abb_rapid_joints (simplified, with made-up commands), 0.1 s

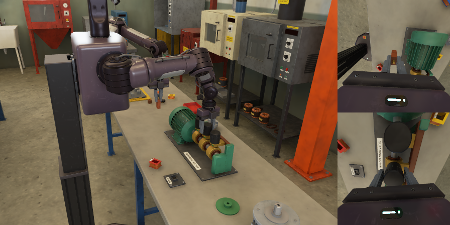R joints 94 -3 -126 62 -59 20 60, 546 2 183, 0 0 -100, 99 16 0, 56. L joints 115 63 -125 125 -74 2 59, 377 263 272, 0 0 -100, 100 0 0, 15. Torso joints 861. Base. Camera -99 -1091 850, 34 84 -42, 93 -36 1
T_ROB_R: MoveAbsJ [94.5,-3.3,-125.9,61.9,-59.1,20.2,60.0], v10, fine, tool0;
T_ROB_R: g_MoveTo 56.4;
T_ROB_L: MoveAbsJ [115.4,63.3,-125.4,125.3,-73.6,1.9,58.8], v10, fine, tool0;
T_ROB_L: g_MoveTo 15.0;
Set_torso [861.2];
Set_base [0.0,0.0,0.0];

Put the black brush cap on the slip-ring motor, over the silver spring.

T_ROB_R: MoveAbsJ [96.7,-3.9,-128.6,63.5,-56.5,22.6,35.7], v150, fine, tool0;
T_ROB_L: MoveAbsJ [116.0,63.4,-125.1,125.6,-74.1,2.5,59.0], v30, fine, tool0;
T_ROB_L: g_MoveTo 7.8;
Set_torso [856.9];
